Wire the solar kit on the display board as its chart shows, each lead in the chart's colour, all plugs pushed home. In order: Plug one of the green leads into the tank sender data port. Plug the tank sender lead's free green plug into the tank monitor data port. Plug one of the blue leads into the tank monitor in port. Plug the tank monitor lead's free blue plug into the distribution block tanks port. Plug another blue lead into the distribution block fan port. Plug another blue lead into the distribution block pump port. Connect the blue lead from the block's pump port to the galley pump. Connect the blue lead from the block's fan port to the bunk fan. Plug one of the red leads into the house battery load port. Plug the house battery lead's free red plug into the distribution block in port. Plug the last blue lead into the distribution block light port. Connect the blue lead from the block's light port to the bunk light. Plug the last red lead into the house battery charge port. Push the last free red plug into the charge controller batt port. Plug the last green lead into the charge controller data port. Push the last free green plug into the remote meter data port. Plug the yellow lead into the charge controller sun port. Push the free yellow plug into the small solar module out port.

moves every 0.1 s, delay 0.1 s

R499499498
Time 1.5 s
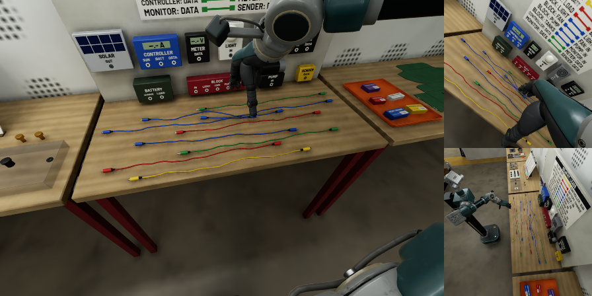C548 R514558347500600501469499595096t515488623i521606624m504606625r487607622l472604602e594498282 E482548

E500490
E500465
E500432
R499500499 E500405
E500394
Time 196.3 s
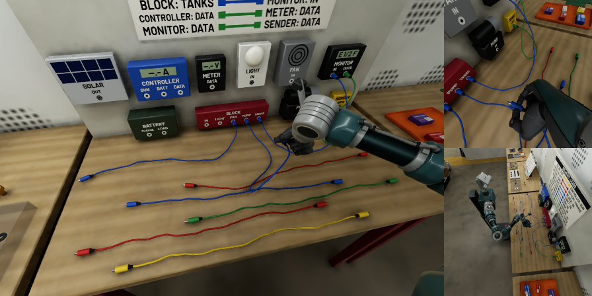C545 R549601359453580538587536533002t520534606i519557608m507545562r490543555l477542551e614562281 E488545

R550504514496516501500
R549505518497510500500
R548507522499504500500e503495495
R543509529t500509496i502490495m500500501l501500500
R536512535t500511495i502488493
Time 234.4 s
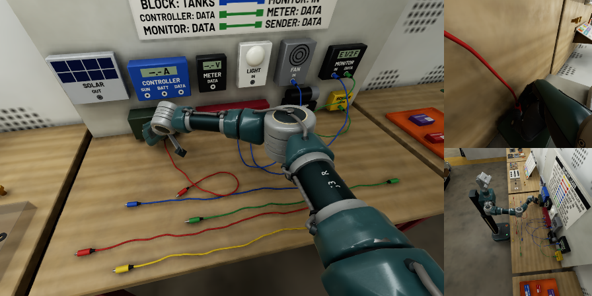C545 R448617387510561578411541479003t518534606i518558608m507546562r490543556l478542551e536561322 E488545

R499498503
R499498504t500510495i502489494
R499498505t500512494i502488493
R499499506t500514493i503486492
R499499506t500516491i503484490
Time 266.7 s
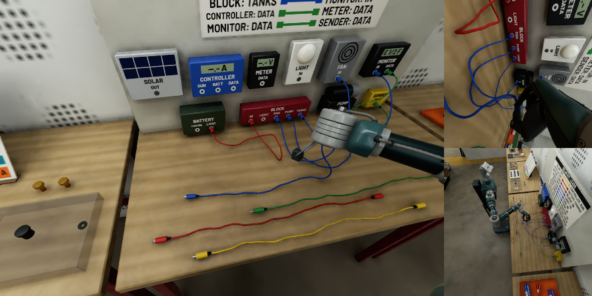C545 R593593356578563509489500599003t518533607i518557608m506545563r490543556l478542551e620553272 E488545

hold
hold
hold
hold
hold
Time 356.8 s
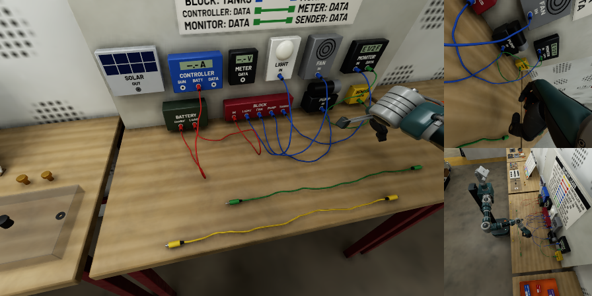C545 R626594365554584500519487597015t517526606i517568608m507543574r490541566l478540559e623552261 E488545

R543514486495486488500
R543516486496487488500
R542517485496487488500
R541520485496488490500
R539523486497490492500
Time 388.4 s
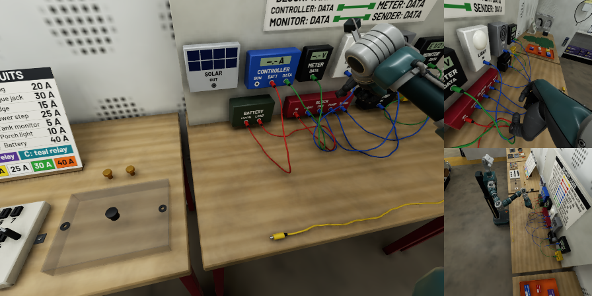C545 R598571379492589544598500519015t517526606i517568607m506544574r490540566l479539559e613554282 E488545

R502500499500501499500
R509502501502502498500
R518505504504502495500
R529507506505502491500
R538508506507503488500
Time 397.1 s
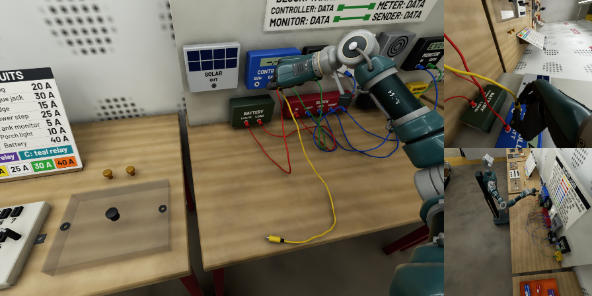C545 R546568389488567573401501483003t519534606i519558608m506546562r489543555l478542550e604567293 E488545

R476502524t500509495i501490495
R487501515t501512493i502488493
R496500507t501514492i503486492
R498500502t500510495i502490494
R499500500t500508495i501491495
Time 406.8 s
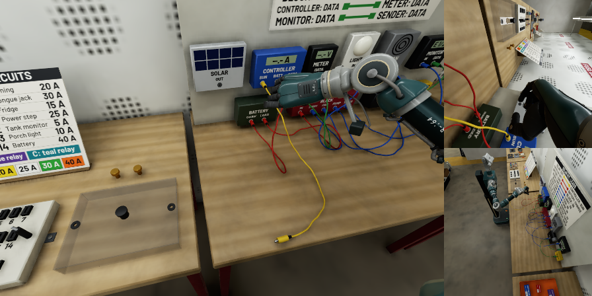C545 R541569367481561577403500476014t517527607i518568608m506544574r490540566l479539560e613563274 E488545

B500563500
B500563499
B500560499
B500555499
B500546500
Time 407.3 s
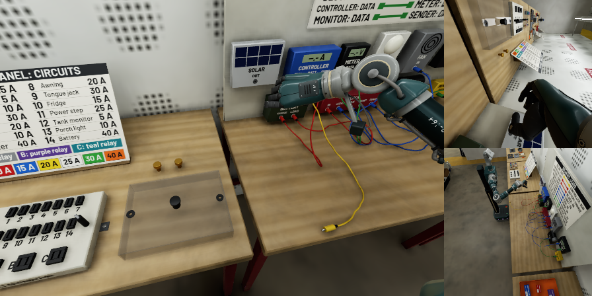C545 R542569368481561577403500476014t517527607i518568608m506544574r490540566l479539560e618563275 E488545

B500535500
B500522500
B500509500
hold
hold
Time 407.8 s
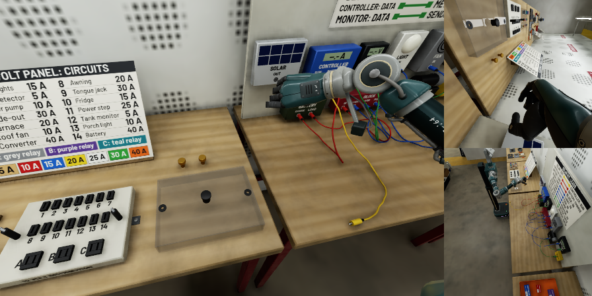C545 R543569368482561577403500477014t517527607i518568608m506544574r490540566l479539560e618562275 E488545

B500501500
R495498497
R494497497500499502500
R495497496499499504500
R496497496499499505500
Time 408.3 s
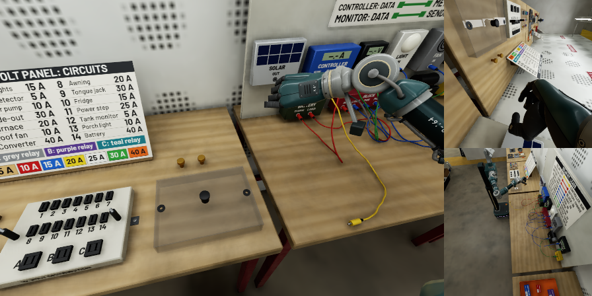C545 R542569367480561577403499476014t517527607i518568608m506544574r490540566l479539560e617563275 E488545

R493495494499499506500e502494497
R491494493498498507500e502493497
R491492493498498509500e503494495
R491492493497499511500e502495496
R491490494497500512500e504495493
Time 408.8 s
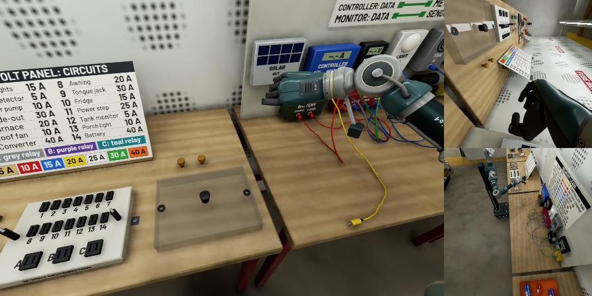C545 R538566365471560574405486473014t517527607i518568608m506544574r490540566l479539560e618560273 E488545

R492489494497500513500e503494494
R494487494496501514500e504494492
R496487495495503515500e503494493
R498486498495504516500e505493491
R501486500494506517500e504493490
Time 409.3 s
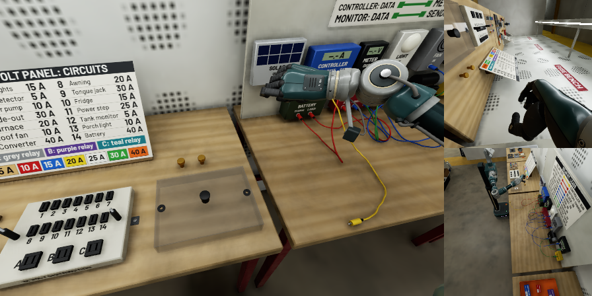C545 R534560362457556571411461477014t517527607i518568608m506544574r490540566l479539560e620557270 E488545

R505487503493508518500e504494490
R509489505491510518500e505494489
R514491507490512518500e504493488
R518494509489514518500
R522499510488515517500
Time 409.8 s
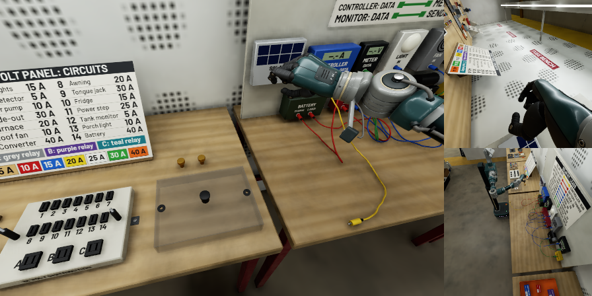C545 R538554364451551570427432498014t517527607i518568608m506544574r490540566l479539560e622554264 E488545

R526503511486517516500
R531509511484519516500
R534515509482519515500
R537522507480519514500
R537528503479520514500
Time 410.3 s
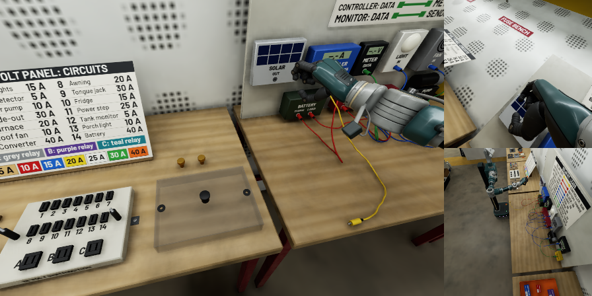C545 R552557370456555571452419534014t517527607i518568608m506544574r490540566l479539560e624549256 E488545

R537534497477520513500
R535538491475519513500
R532544484474517512500e502496483
R528545478473515512500e502500482
R524546472472514512500e501500483
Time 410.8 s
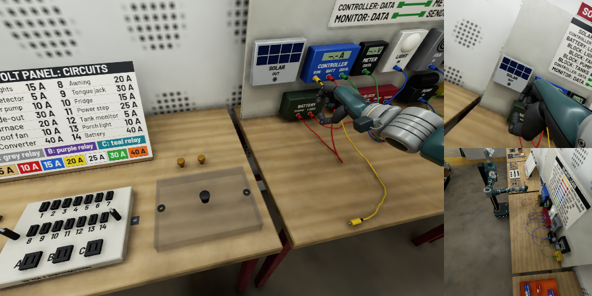C545 R574578368463575555495440579014t517527607i518568608m506544574r490540566l479539560e625548247 E488545

R519545467472512512500e501499482
R515543462473509511500e501499480
R512538458474506510500e500501481
R512533455476503509500e500504478
R513527453479499507500e499506476
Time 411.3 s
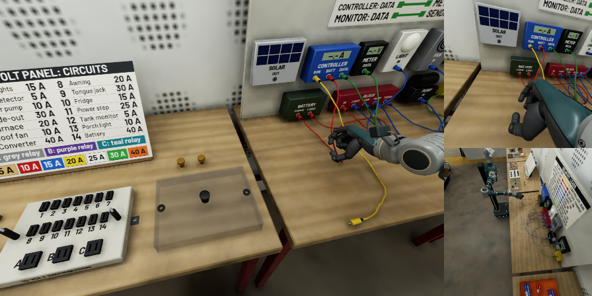C545 R584600351454585525520482596014t517527607i518568608m506544574r490540566l479539560e626548237 E488545

R514520453483495505500e498507476
R514514458489491503500e498511475
R513508465494488502500e497512478
R512506471498487501500e496513481
R511504475501487500500e497512484
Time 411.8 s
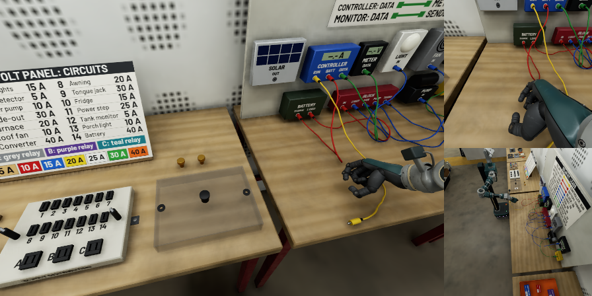C545 R592613325445583494510514598014t517527607i518568608m506544574r490540566l479539560e624552224 E488545

R510503478503488500500e496513485
R508503480503489500500
R507501484504490501500
R506503485504490500500
R504502488505491500500
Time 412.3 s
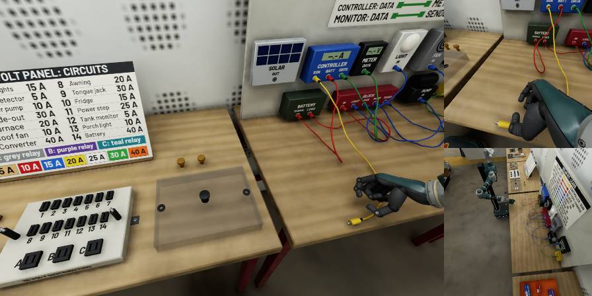C545 R597615314446583486489510599014t517527607i518568608m506544574r490540566l479539560e622558216 E488545

R503502490505493501500
R502501491504494501500e497512495
R501500493503495501500
R500501495502496500500
R500501497501498500500
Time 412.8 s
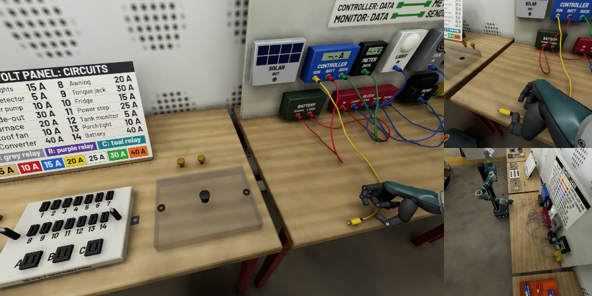C545 R599616308447584486476501597014t517527607i518568608m506544574r490540566l479539560e621563212 E488545

R499500499501499500500
hold
hold
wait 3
R499500501
R498500502
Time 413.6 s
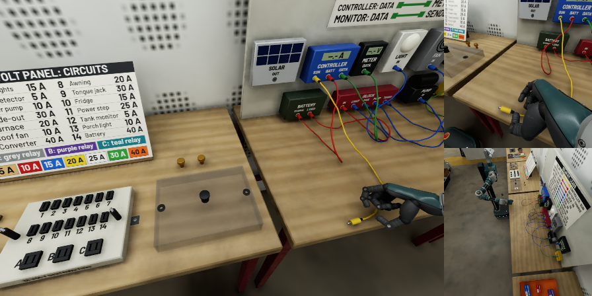C545 R599616307447584486474500597014t517527607i518568608m506544574r490540566l479539560e620564212 E488545

hold
hold
hold
R493502498
R487505496500501500500
R483510495
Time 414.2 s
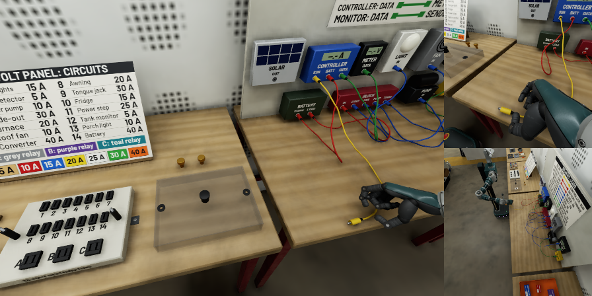C545 R598617308447584486474500597014t517527607i518568608m506544574r490540566l479539560e620564212 E488545

R483515495
R489518497
R495518499
R499513500
R499507500
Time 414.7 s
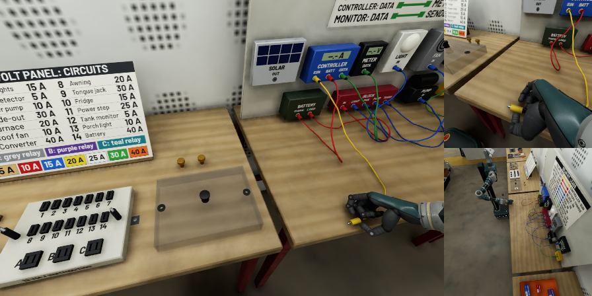C545 R592625306447584486475500597014t517527607i518568608m506544574r490540566l479539560e620564211 E488545

R499503500
hold
Rr500500501
Ri499500500m500500501
Rt500503500i500497500
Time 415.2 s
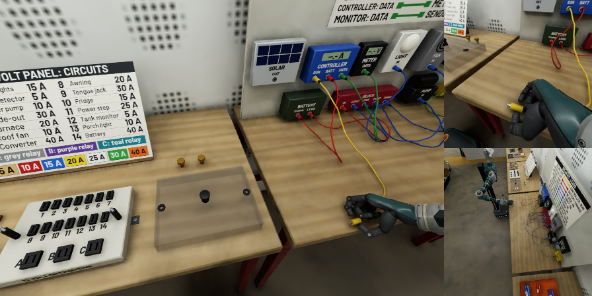C545 R593626306447584487475500597014t518526606i518567608m506544574r490540566l479539560e620565212 E488545

R499501499t500505500i500495500
R499500499
Ri501495500
Rt500502500i501495500
Rt499497500i500495500
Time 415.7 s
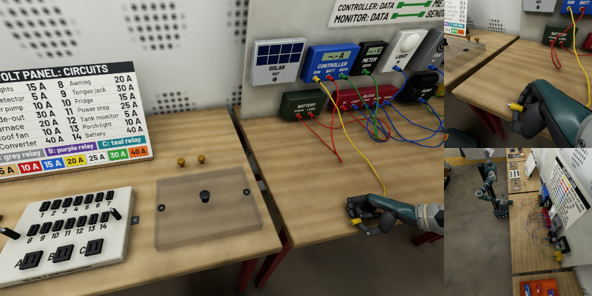C545 R592626306447584487475500597007t518531606i518562608m506544574r490540566l479539560e620565211 E488545

Ri500495500
Ri501495500
R498498500i501495500
R499488500t500499500i500495500
R499474500500501500500t501508497i501494496m500500498r500500498l500500499
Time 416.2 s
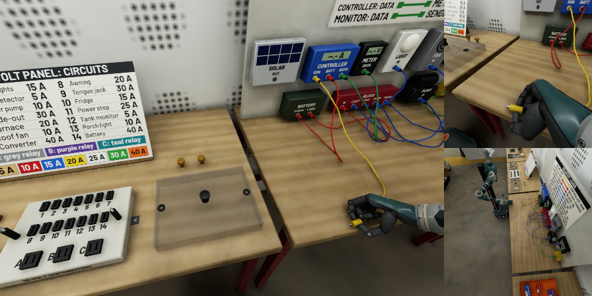C545 R592626306447584486475500597007t517528606i519555608m506544575r490540566l479539560e620565211 E488545

R499461502499504500500t501515494i502489492m500500497r500500497l500500497
R499454505498507501500t501512496i502492494m500500497r500500497l501500497e499491494
R498454509497512502500t501512495i502489494m500500497r500500497l501501497e499490495
R497458513495516502500t501510495m500500497r500500497e501485500
R494463519494518502500t502511493i502487492m500500497r500500497l500500498e504481507
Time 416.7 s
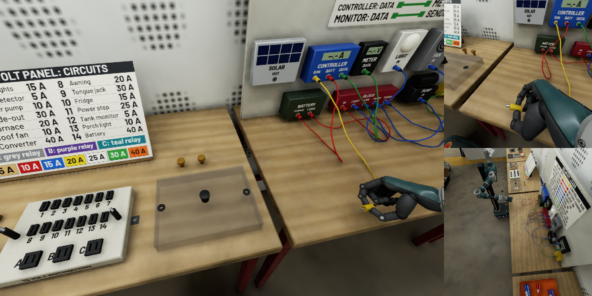C545 R592606308445583490486502599002t517532607i520555608m506544571r490540563l479539556e620560208 E488545

R490467525495518502500t502513492i504485490m500500497r500500497l500500498e506482513
R488471530495518502500t502515491i504483488m500500497l500500498e507485520
R486475533495518502500t501517489i504481486m500500497r500501497l500501498
R484480535495518502500t501513492i504484490m500500497l500501498
R483483536495519502500t500508495i502488493m500500497r500501498l500501498
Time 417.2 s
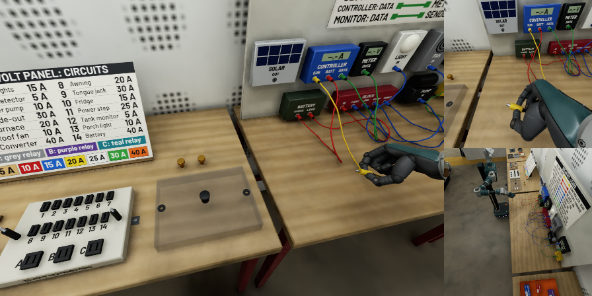C545 R588590322441580501518512598002t518533607i519555608m506544566r490540559l479540553e622551216 E488545

R483485537495519502500m500501498r500501498
R482488538495518502500l500501499
R482490538495518501500m500501499r499502499e504505546
R482491538495519501500
R481491538495519502500t501509494i500487492
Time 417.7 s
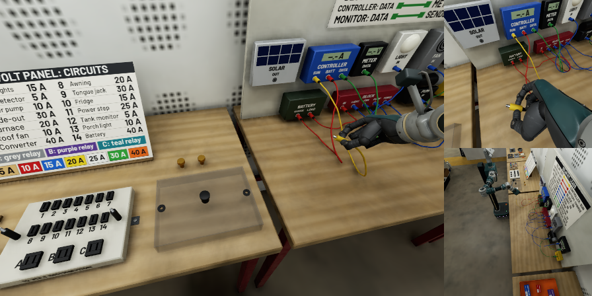C545 R580582340440579512545521587002t517533607i521555609m506545563r490542556l478541551e626547237 E488545

R481493538495519502500t502512492i501485490
R481494538495519501500t502514491i502483488
R481495538495518501500t502516490i504482487
R481495538496518502500t502518488i505480485
R482496538496519502500t502520487i505479483
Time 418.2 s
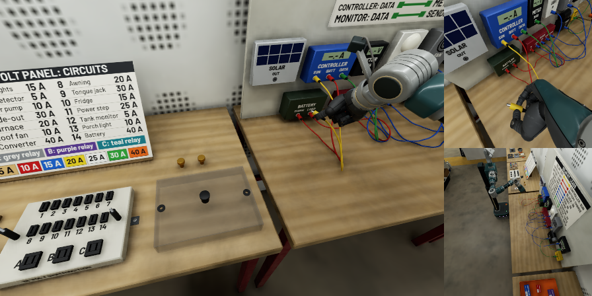C545 R570578364444579525572532561002t518533607i519555609m506545562r490543556l478542551e621552267 E488545

R482497538495519501500t502518488i505480485
R481498538495518501500i505479484e468501550
R481499538495518501500t502519487i505478483e466498545
R483499539496517501500e463498542
R483502541497514501500e461499538
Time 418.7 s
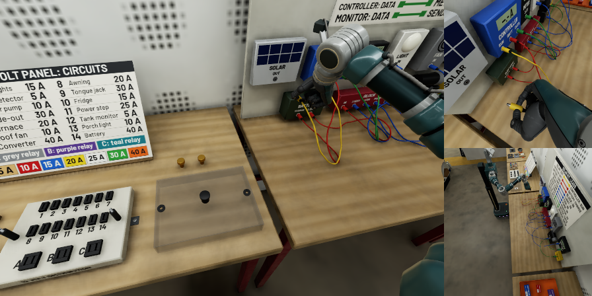C545 R562577383451580534586538534002t518533607i519555608m506545562r490543556l478542551e605554294 E488545

R485503540498509501500e462498533
R489503530499504500500e471497523
R494502519
R498501509
R499500503t501515490i504481487
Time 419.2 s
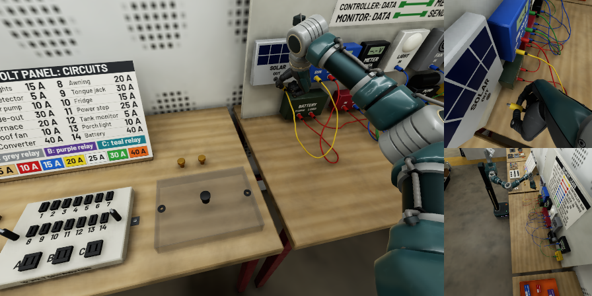C545 R555579403456581538590541516002t518534607i519555609m506545562r490543556l478542551e589553308 E488545

R499499500501500500500t500511493i503485490m500501499r500501499l500501499
Rt499507495i502488492
hold
Rt500507495m500499501l501499501
hold
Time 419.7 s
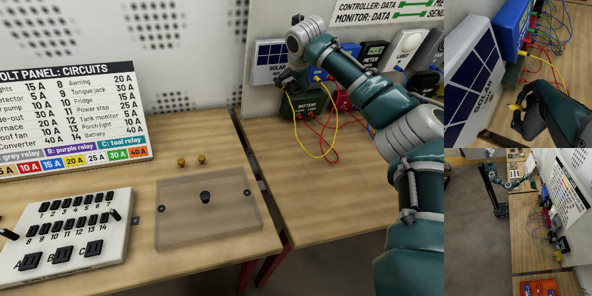C545 R555579404456581539590541516003t516533607i521555609m506546561r490544555l478543550e588553309 E488545

hold
R499499498
R499499497
hold
hold
hold
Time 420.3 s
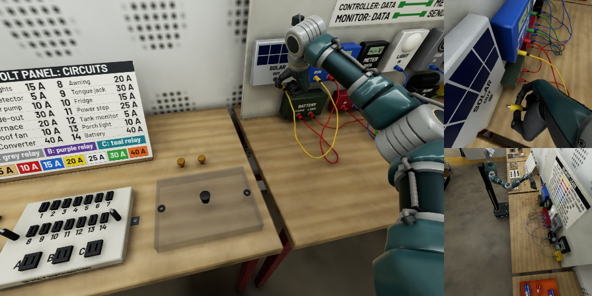C545 R555579404456581539590541516002t516533607i521555609m506545562r490544555l478542550e588553309 E488545

R498502509500505500500
R496505519500510499500
R495505520500509499500t502509494i500487492r500500501
R496502514t503511493i501485490
R499499507i501486491
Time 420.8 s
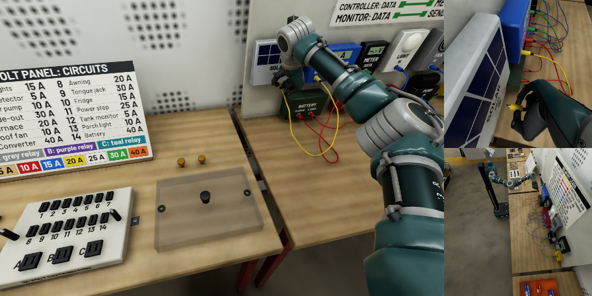C545 R554581411461581543591541506002t516533607i520555609m506545562r490543556l478542551e581553313 E488545

R500499502500501500500t501508495i502488493
hold
hold
hold
hold
R498498498500497500500
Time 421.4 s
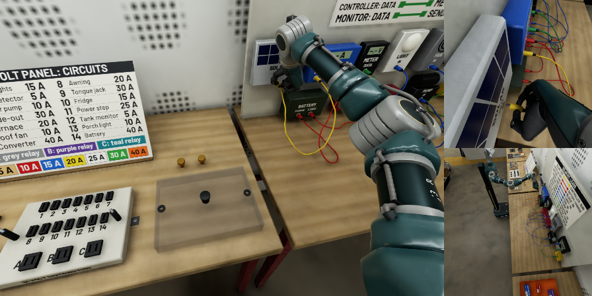C545 R554581413461581543591541505002t518533607i519555609m506545562r490543556l478542551e578552315 E488545

R497497499500495500500
R497498499500496500500
hold
hold
hold
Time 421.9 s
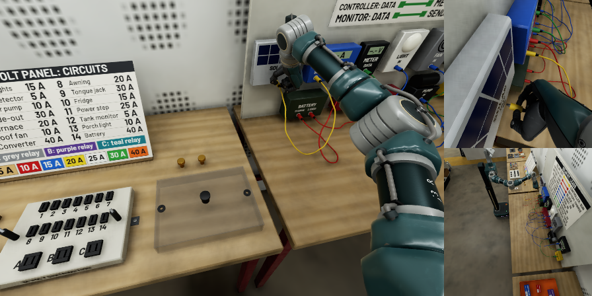C545 R553580413459581541591541510002t518533607i519555609m506545562r490543556l478542551e578552315 E488545

R499498499
R499498501
R498498502
R498499503
R498499502
R499498501
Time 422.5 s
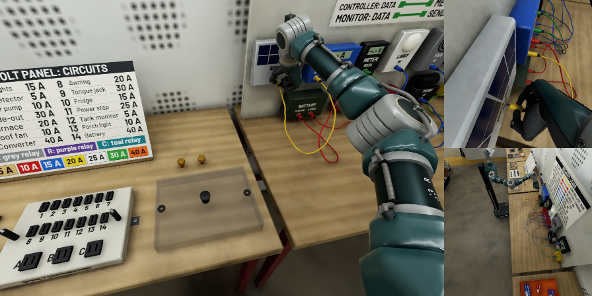C545 R553580414459581541591541510002t517533607i519555609m506545562r490543556l478542551e576552315 E488545

R499497501t500510494i503486491
R499496501t501512493i504484489
Rt501514491i504482487
R498498500t502516489i505480485
Rt502518488i505479483
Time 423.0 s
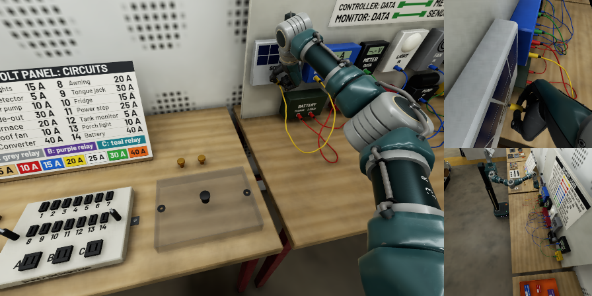C545 R553580415459581541591541510002t517533607i519555609m506545562r490543556l478542551e575551316 E488545

Rt502519487i505478482
hold
Ri505478483
R498498500
R498498502
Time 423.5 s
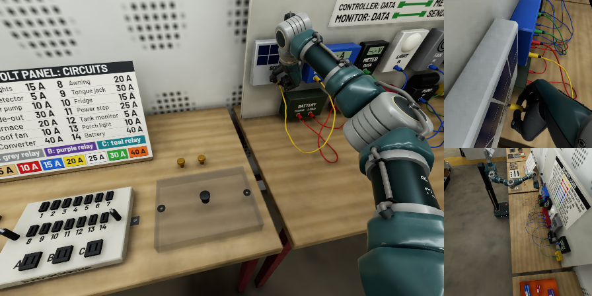C545 R553580415459582541591541510002t517534607i519555609m506545562r490543556l478542551e575551316 E488545

R498497504
R497497505
R497498506
R496498506
R497497505
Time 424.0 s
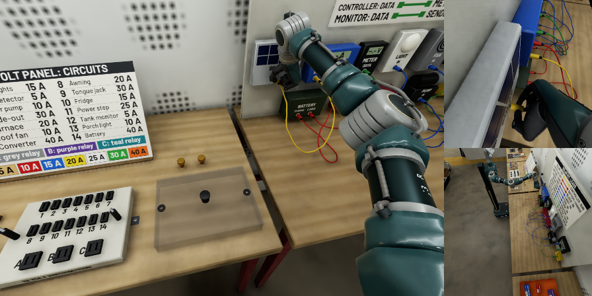C545 R553579417459582541591541510002t515534607i519556609m506545562r490543556l478542551e572551318 E488545

R497498503
R496500504
R496499505
hold
hold
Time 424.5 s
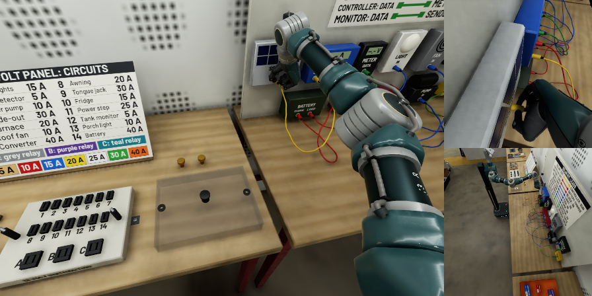C545 R552579419459582541591541509001t514534607i518556609m506545562r490543556l478542551e571550319 E488545

Rt506519487i505478483
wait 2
R497499502t503510495i502488493
R497499500t500499500i500499500
R498499498i499500500
R498499496t500498500i497501499
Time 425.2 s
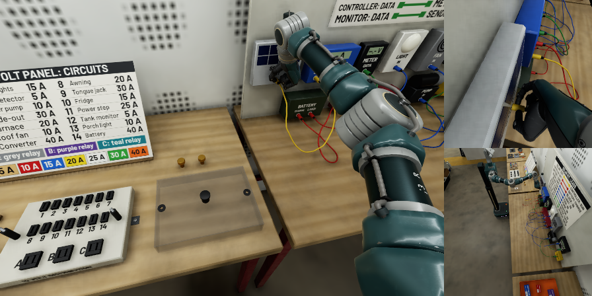C545 R552579418459581541591541510002t513534606i520557610m506545562r490543556l478542551e571550318 E488545

R498499495t500498500i499501499
R499497494t500497500i499502499
R504490489t501492500i498510499m500499504r500498503l500499503
R510482482t502488501i497516498m500499506r500499503
R516480472t501485503i497517498m500500506r500498506l501498506e529494486
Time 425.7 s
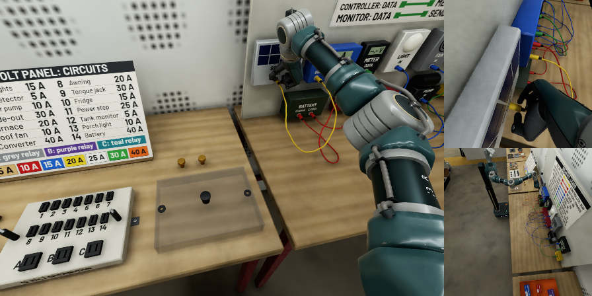C545 R553578415459581541591541510010t513529606i518562609m506544564r490543557l478541552e575550316 E488545

R518482463500499499500t500485510i498515506m500500506r500499504
R518487458500494497500t500486514i499514515m500500505r500500503l500500503
R516493457500489496500t502485513i500515516m500499504r500500502l500500502
R515498456500487495500t503482507i500515509m500500502r500500502l500500502
R515501455500486494500t501484501i500513502r500500502
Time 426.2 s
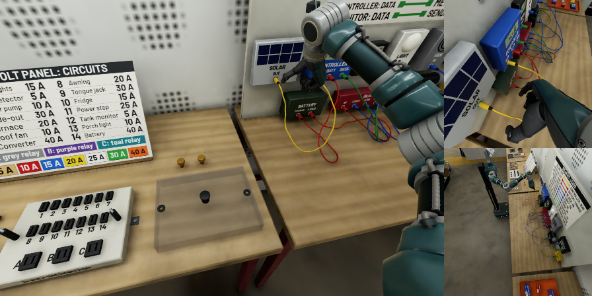C545 R563570395459583538591536520052t515501623i515594624m506543573r490541564l478539558e594550305 E488545

R516504454500485494500t499490499i500509499r500500502
R516507453499485495500r500499501
R516509453499485495500r500499501
R515510454500486494500
R516512455500486494500
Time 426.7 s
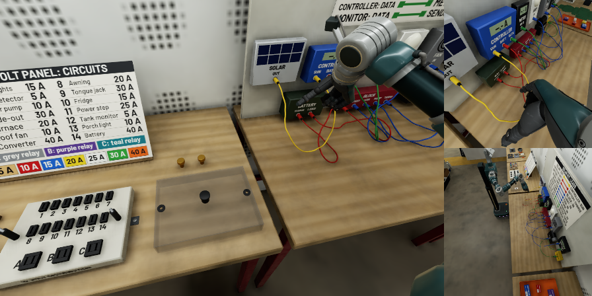C545 R572574371459587527586527543071t515488623i515605624m506544574r490540566l478539559e612553284 E488545

R517514455500486495500
R518517456500485495500
R518518459500486495500
R516517467500488495500
R512515475500491496500e506495465
